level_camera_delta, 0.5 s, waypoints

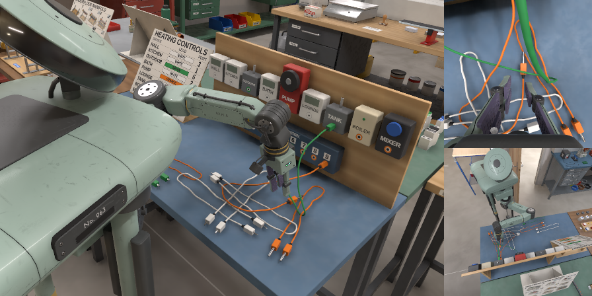R 201 643 851, 24 96 17, 55 1 -83, 26. Base. Camera 1558, 3 52 85, 100 -5 0

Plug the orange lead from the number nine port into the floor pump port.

R512511492500500500500 B500500500
